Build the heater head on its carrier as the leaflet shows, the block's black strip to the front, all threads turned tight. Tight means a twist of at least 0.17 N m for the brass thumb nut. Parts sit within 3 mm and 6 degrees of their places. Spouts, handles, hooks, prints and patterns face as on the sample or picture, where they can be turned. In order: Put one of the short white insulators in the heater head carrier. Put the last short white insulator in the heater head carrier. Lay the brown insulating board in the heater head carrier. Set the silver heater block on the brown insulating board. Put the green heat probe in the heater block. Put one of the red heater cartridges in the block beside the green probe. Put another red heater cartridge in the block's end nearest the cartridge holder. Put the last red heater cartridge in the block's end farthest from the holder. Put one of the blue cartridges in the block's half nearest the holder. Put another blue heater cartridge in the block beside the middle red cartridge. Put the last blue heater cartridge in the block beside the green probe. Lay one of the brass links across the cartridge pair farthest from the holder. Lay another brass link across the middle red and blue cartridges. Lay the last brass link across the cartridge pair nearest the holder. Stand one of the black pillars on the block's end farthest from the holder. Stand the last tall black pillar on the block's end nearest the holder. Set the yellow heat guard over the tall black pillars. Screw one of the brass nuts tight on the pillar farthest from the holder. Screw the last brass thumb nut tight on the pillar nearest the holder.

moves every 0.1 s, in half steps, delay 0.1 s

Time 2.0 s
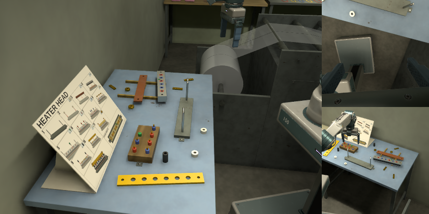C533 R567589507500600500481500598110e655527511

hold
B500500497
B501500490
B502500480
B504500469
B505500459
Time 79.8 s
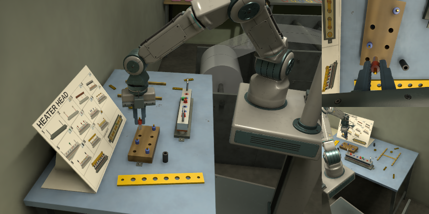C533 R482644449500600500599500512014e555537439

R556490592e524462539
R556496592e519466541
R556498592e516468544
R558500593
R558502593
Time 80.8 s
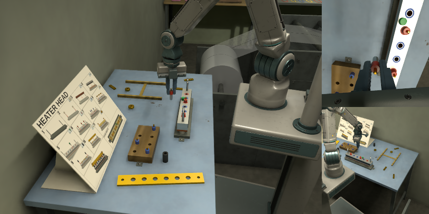C533 R512641497500600500599500511014e564520464

R556504592e501492544
R556510592e492496543
R555516589e486500546
R546526575e476506546
R535536555e468514538
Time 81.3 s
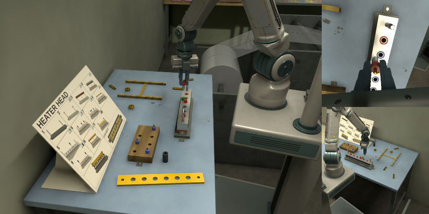C533 R528644523500600499599500511014e563518477

R518536530
R506526511
R500514500
R499504497
hold
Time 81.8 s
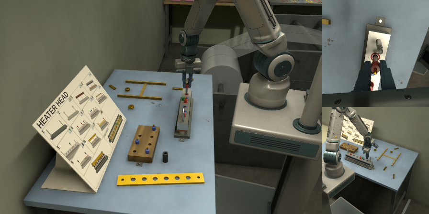C533 R532651528501600500599499512014e557521483

hold
R500504500
R500512500499500502500
R499518502
R499520502
R500526500
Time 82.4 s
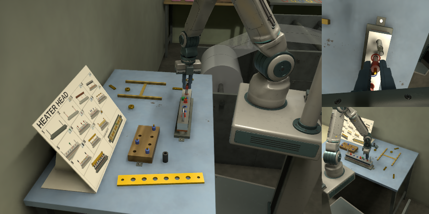C533 R531653528500600499599500511014e556521484

R501532498
R500526500
R500516500
R500508500
hold
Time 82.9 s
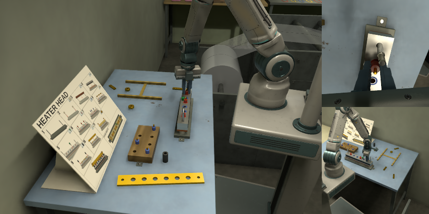C533 R531659528500600499599500512014e551524487

R500500500
hold
R500500500500500500510
R500500500500500500508
hold
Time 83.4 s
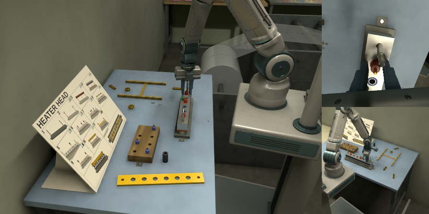C533 R531659528500600499599500512024e551525488

hold
R500496500
R499480502
R500458500
R493428491
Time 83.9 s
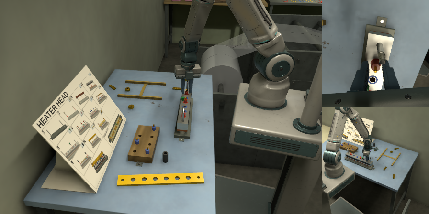C533 R531657528500600499599500511022e552524487

R484412476500502500500
R465424450501506498500
R449450426501508498500
R437480409500508500500e507504438
R434500406500510500500e490516439
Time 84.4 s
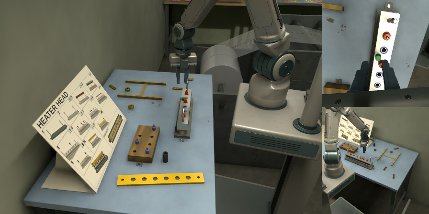C533 R523639516500600500600500507022e566517475

R435514404500510500500e478524440
R435520404500508500500e475528441
R436522407500508500500e473532442
R436522407500510500500e475534443
R436520407499510502500e475538443
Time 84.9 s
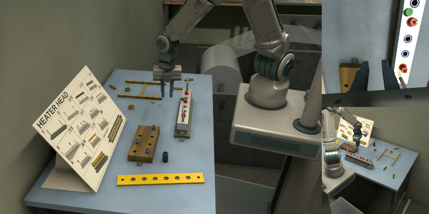C533 R506644492501600501600499499022e560523459

R437522405499508502500
R436522407499508502500
R436524407500510500500
R436528407500510500500
R439532410499508502503
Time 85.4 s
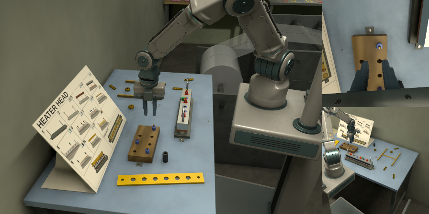C533 R490649470500600501600500491022e554534444

R447540422499506502500
R458546440499506502500
R476542465
R490528489e487524490
R500514500e493512495
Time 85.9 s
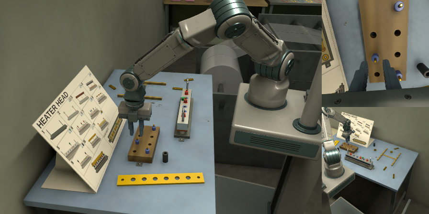C533 R478660452500600501599500485025e547547435

hold
R500500500
hold
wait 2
R502510501
R502522501499500497500
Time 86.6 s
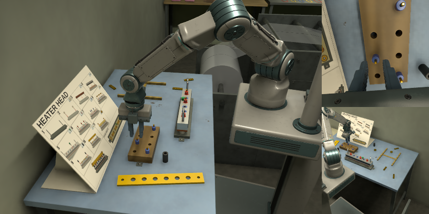C533 R478661452500600501599501486025e546549434

R499534502
R499534502
R500528500
R501516498
R500508500
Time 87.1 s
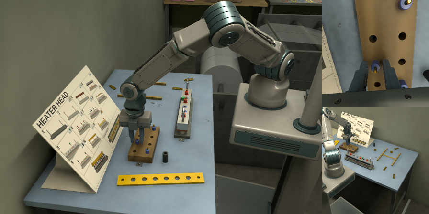C533 R478668452501600500599499486025e543553434

hold
hold
R500500500500500500475
hold
hold
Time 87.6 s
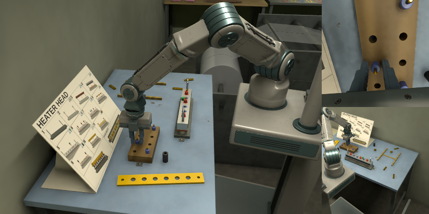C533 R478669452501600500599499486015e543553434

hold
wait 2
R499480502499500502500
R499456502
R503424503
R508404506
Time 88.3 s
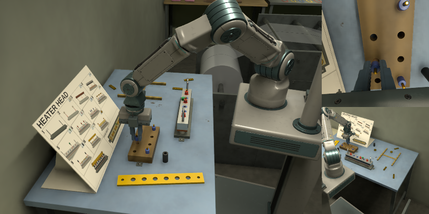C533 R478663452500600500599500486014e544551435

R524396519502500501500e554438511
R541404535
R563428551
R576454566
R584478573
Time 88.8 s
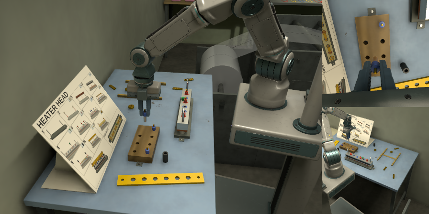C533 R488641460499600500599501486014e558534440

R588494573
R588504573
R589510576e532466542
R587514575e526470542
R584520572e518474543
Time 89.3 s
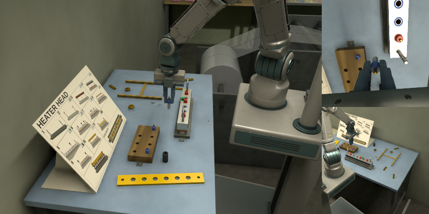C533 R511640480499600500599501486014e569521452

R574532561
R558542547
R532540527
R510528511
R502516501
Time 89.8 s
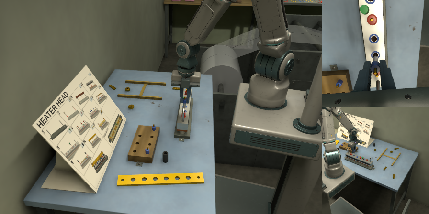C533 R526649492500600500599500485014e568518461

hold
R500500500
hold
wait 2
R498506499
R498512499498502499500
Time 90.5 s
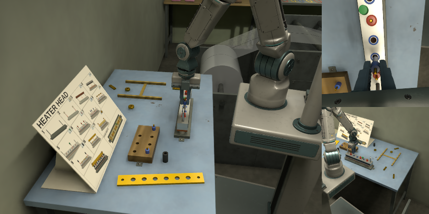C533 R526650492500600500599500486014e566519461

R498516499
R500520500
R500526500
R500532500
R500528500
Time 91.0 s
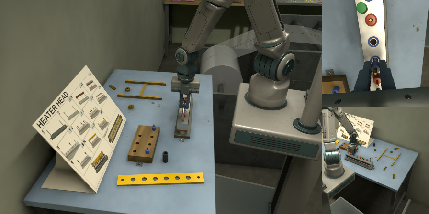C533 R526656491500600500599500485014e562521461

R500518500
R500508500
hold
hold
R500500500500500500510
R500500500500500500508
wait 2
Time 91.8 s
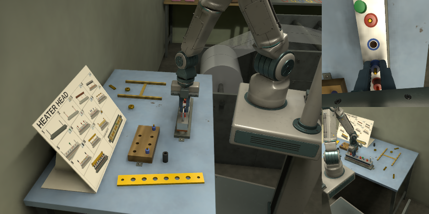C533 R526659491500600500599500485014e557524462

hold
hold
R500496500
R500480500
R498460499
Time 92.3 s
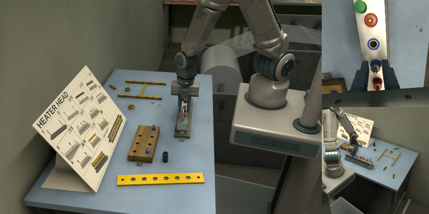C533 R526659491500600500599500485022e558524462

R494430493
R486410481
R471416457e571478477
R454442434e541498461
R440478417
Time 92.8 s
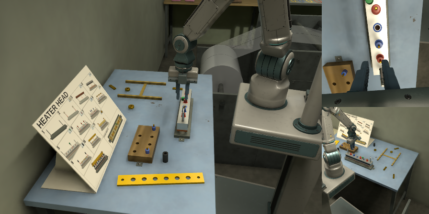C533 R521640485500600499599500485022e573517459

R435504409502498501500
R435524409
R438532407
R437536409
R439538410
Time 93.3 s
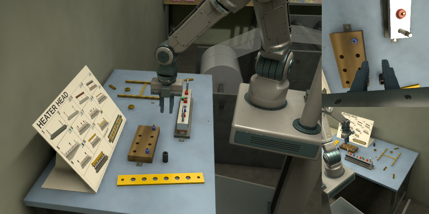C533 R506642464500600501599500485022e569525444

R440542413
R441548415
R449554427e462564453
R460554446500500500503
R479544469
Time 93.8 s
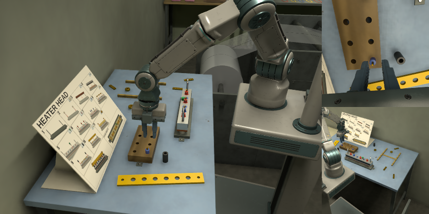C533 R491654442500600501599500486022e559540431

R491530490
R498514499
hold
hold
hold
hold
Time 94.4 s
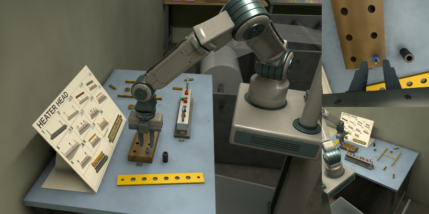C533 R488661438500600501599500485025e555546428

hold
R500510500
R500522500
R500532500498500499500
R500532500
R501526503
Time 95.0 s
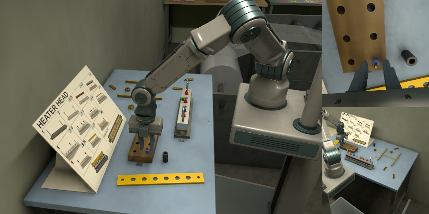C533 R488666438500600500599500486025e554548427

R502518501
hold
R500502500
R500500500500500500475
hold
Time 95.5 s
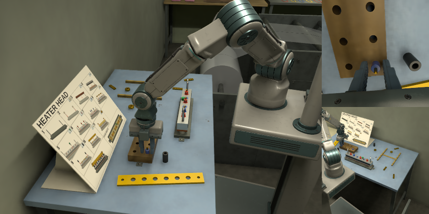C533 R488669438500600500599500486025e552550427

hold
hold
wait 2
R500482500
R500462500499500502500
R501434503
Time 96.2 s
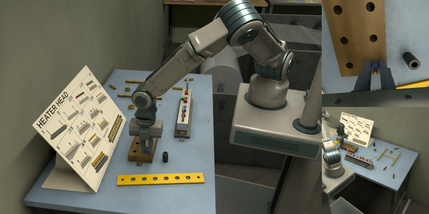C533 R488667438500600500599500486014e552550427

R504412506
R510402517e545448517
R521406533
R533422554
R543438571
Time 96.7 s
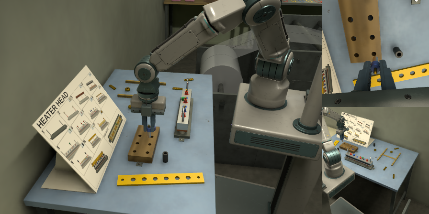C533 R491645443499600500599501486014e562537432

R551462583
R553480589
R554492591
R554498591
R557500590e517474542
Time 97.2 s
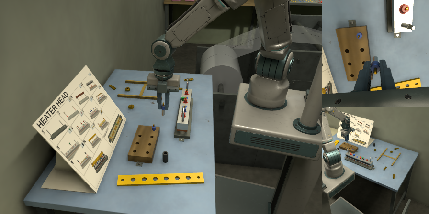C533 R505637465499600499599501486014e570523446

R557502590
R557504590
R556508592
R555518589
R551528583
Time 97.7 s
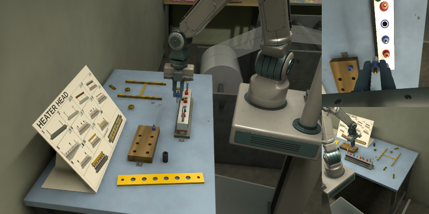C533 R520639489499600499599501486014e574517458

R538542562
R526550542
R513544521
R504528506
R502514501
